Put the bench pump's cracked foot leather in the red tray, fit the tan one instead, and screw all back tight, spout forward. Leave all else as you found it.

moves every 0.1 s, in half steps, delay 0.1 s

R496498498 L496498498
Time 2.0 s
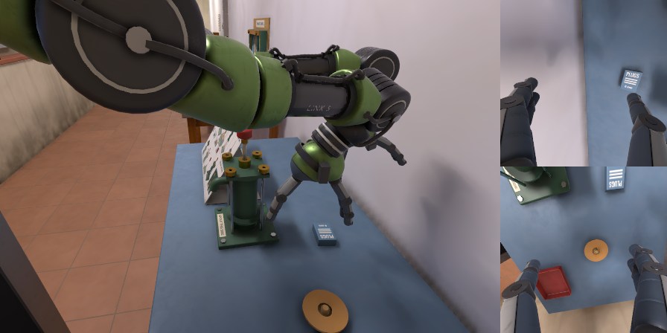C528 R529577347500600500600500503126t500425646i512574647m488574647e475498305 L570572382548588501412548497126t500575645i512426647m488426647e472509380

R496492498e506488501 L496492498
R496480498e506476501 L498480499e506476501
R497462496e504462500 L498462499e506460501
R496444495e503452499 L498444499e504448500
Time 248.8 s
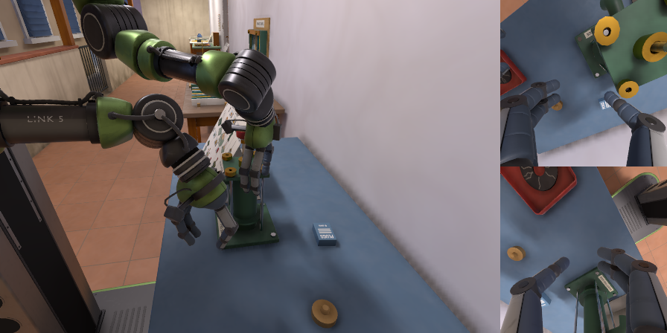C528 R480587341500600500406500534040t500470646i512528646m488528647e387510312 L504572373500600500539500592064t500539645i512457647m488458647e426501404

L485508564t500506501
L514508558t500504500
L532506541
L543502521t500502500
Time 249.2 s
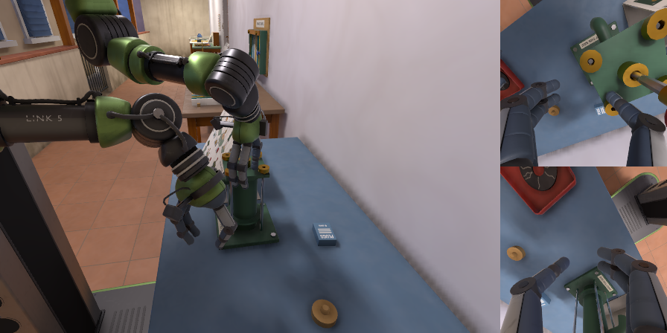C528 R480586341500600500406500534040t500470646i512528646m488528647e387511312 L500573382500600500538500592067t500542646i512457647m488458647e421505410

L549500502t500503500
L546498483t500502500
L535498469
L520496455t500497500
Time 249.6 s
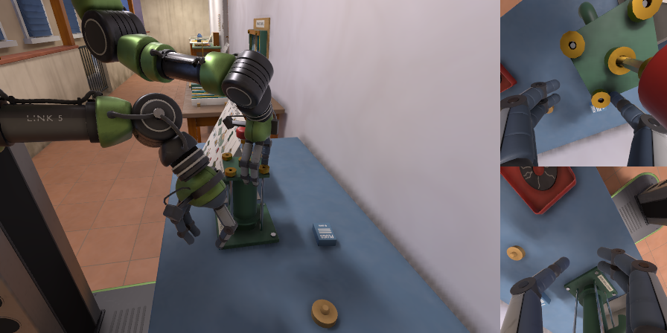C528 R480586341500600500406500534040t500470646i512528646m488528647e387511312 L506574384500600500537500593073t500547645i512457647m488458647e426503409

L501494447t500495500
L477490444t500494500
L453488449t500492500
L435490478t500491500
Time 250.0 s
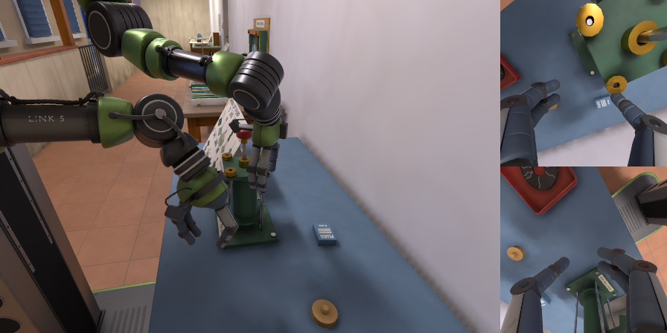C528 R480587341500600500406500534040t500470646i512528646m488528647e387510312 L509573377500600500538500592075t500549645i512457647m488458647e429500405

L430496514
L453500547t500500501
L483506564t500503500
L514506560
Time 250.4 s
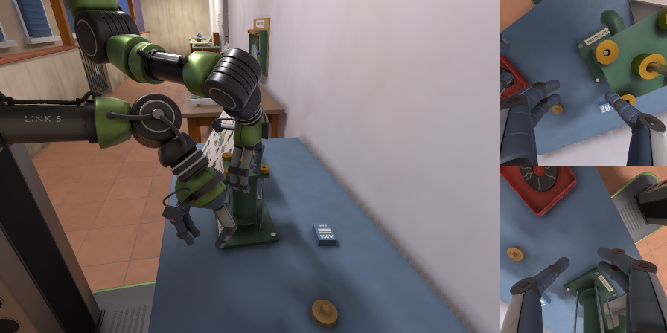C528 R479586341500600500406500534040t500470646i512528646m488528647e387510312 L499572376500600500538500592067t500541645i512457647m488458647e421504407

L532506541
L543504521
L549500502t500503500
L548498484
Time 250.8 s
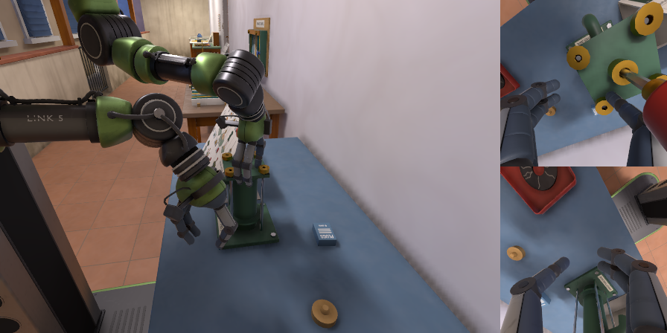C528 R480586341500600500406500534040t500470646i512528646m488528647e387511312 L502574384499600500538500593069t500543645i512457647m488458647e422505410

L540496467
L522496455
L506494450t500496501
L506494460t500495501
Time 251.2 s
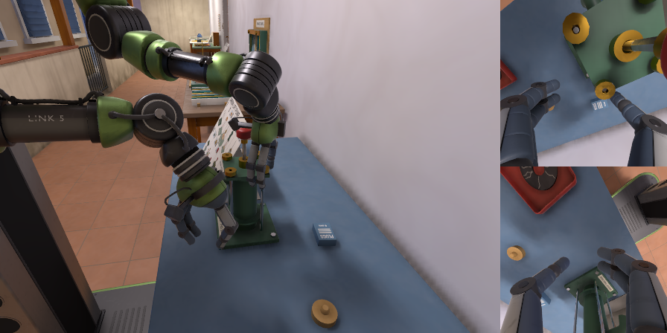C528 R480587341500600500406500534040t500470646i512528646m488528647e387511312 L509574381500600500538500593074t500548645i512457647m488458647e429501407

L512494482t500494500
L521496519t500494500
L520500553t500499500
L501502576t500501500
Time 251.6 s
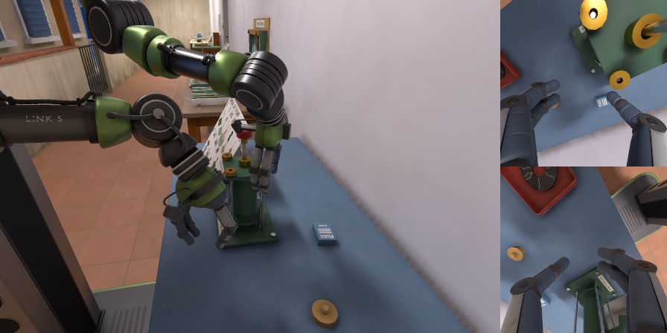C528 R479586341500600500406500534040t500470646i512528646m488528647e387510312 L511573377500600500538500592069t500543646i512457647m488458647e432498404

L479502581
L471500561
hold
hold
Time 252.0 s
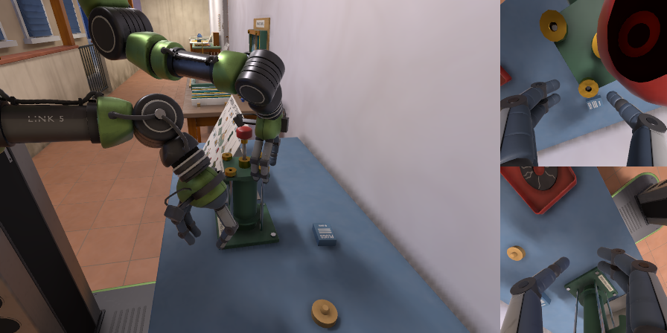C528 R480586341500600500406500534040t500470646i512528646m488528647e387510312 L510574390500600500538500592069t500544646i512457647m488458647e426503411

hold
hold
hold
L498498502500466500500t500496500i500504500m500504500
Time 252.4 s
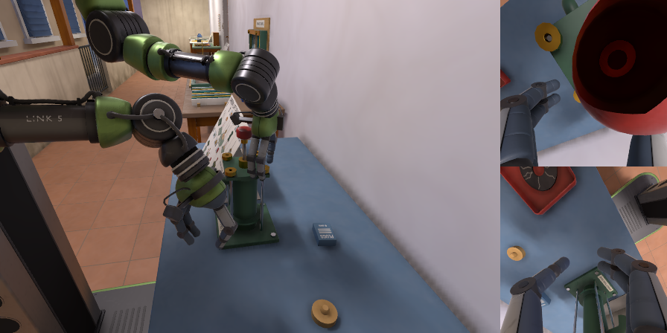C528 R480586341500600500406500534040t500470646i512528646m488528647e387511312 L509573390500600500538500592069t500544646i512457647m488458647e426503411

L495498503500430500500t500488500i500512500m500512500
L496498501500402500500i500512500
L498498502500398500500t500499500i500501500m500501500
L498498502502424500500t500490498i500508499m500508499
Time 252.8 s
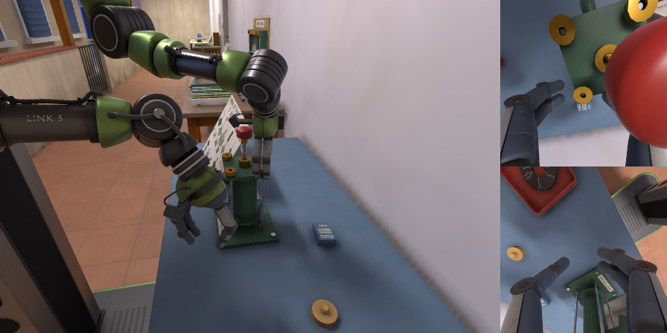C528 R480586341500600500406500534040t500470646i512528646m488528647e387511312 L509574390500600499510501600052t500535646i512466647m488466647e431500410

Lt500496500i500504500m500504500
Lt500490498i500508499m500509499
Lt500479493i500517495m500517495
Lt500501500i500500501m500499500
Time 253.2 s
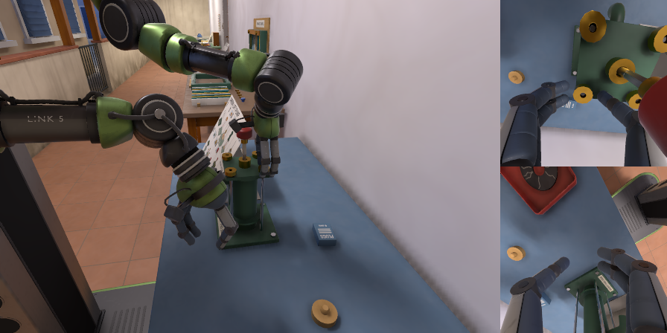C528 R480587341500600500406500534040t500470646i512528646m488528647e387511312 L509574390500600500477500597040t500528645i512472646m488472647e437496408

Lt500508502i500495501m500495501
Lt500512503i500492502m500491502
Lt500498502i500504501m500503501
Lt500489500i500511500m500511500
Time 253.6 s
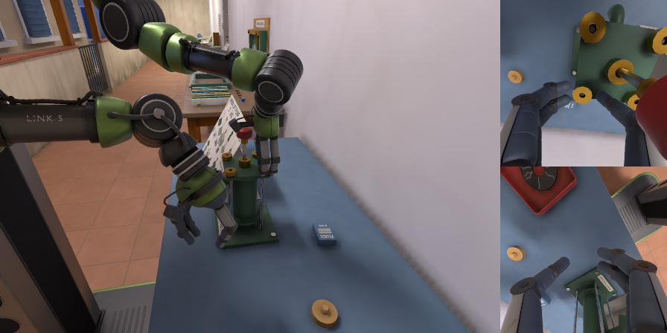C528 R480586341500600500406500534040t500470646i512528646m488528647e387510312 L509574391500600500477500597039t500529645i512473646m488473646e437496408

Lt500488500i500512500m500512500
Lt500496499i500503499m500503499
Lt500487494i500510496m500509496
L498498502t500475487i500520491m500518492
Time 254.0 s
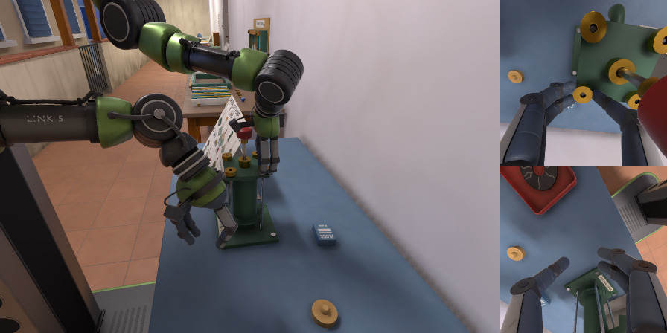C528 R480586341500600500406500534040t500470646i512528646m488528647e387511312 L509574390500600500477500597023t500521646i512481647m488481646e437496408

L498498502500504500500t500469482i500526488m500524489
L498496500498532500500t500470484i500525489
L498496498498562500500m500524490
L498496498500588500500
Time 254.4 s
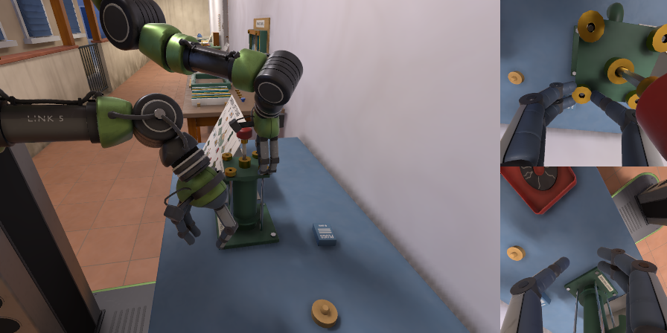C528 R480587341500600500406500534040t500470646i512528646m488528647e387510312 L509574391500600500485500599018t500517643i512482646m488483645e434498409

L498496500500600500500m500522491
L498496500502604498500
L498496500502600498500
L496496499502574498500
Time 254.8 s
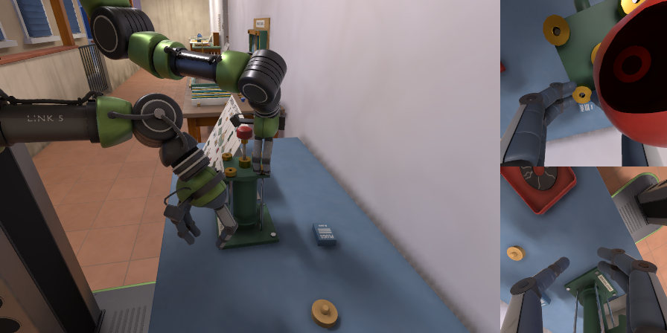C528 R480586341500600500406500534040t500470646i512528646m488528647e387510312 L510574391499600499530501595018t500517643i512482646m488483645e428502411

hold
hold
hold
hold
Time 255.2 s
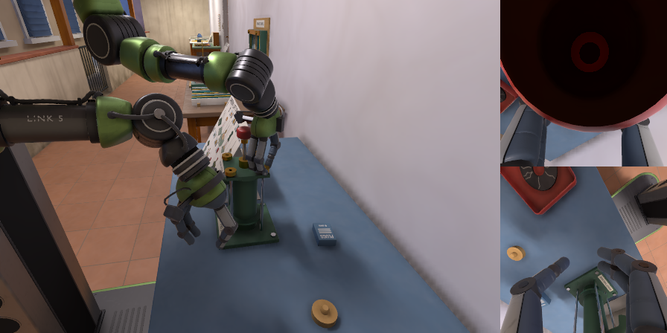C528 R480586341500600500406500534040t500470646i512528646m488528647e387510312 L510574390500600500558500582018t500517643i512482646m488483645e422505413

hold
L496496499500538500500
L498496500500572500500
L498496500500600500500
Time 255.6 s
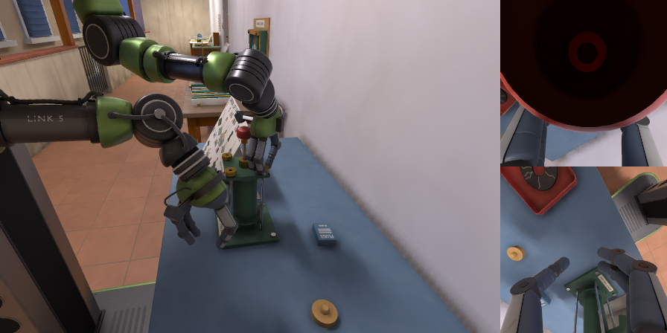C528 R480587341500600500406500534040t500470646i512528646m488528647e387510312 L510574390500600500562500579018t500517643i512482646m488483645e422506414

L498496500500604498500t500472485i500526488
L498496502501580496500
hold
Li500528487m500519491
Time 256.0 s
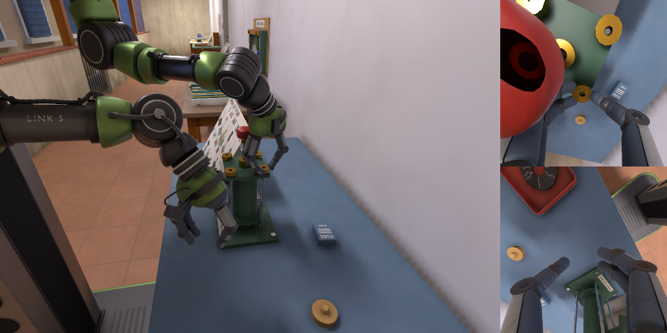C528 R480587341500600500406500534040t500470646i512528646m488528647e387510312 L510574389500600500593500536017t500517643i512480646m488486645e414509418

hold
L496496507500504500500i500529487m500517492
hold
hold
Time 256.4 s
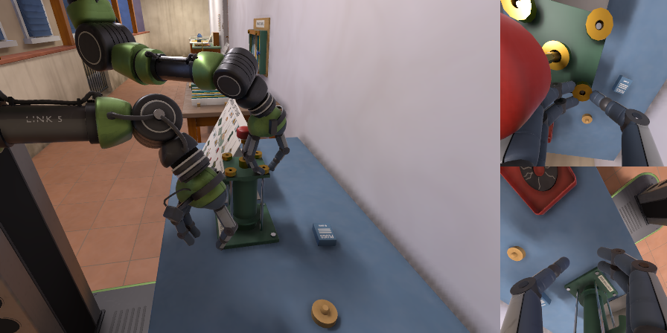C528 R480587341500600500406500534040t500470646i512528646m488528647e387511312 L510574389500600500595500531017t500517643i512480646m488487645e414509419

Lt500479490i500523490m500513494
Lt500492497i500508497m500504498
Lt500501500i500499500m500499500
Lt500502500i500498500m500498500
L494498507t500503500i500498500m500498500
Lt500504500i500497500m500497500
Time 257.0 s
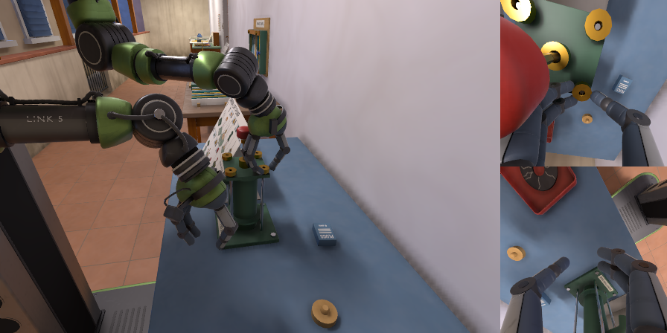C528 R480587341500600500406500534040t500470646i512528646m488528647e387510312 L510573390500600500595500531022t500519644i512477647m488484646e414509419

Lt500509501i500494500m500489500
Li500495500m500487500
L498500502t500505501
Lt500502501m500496501
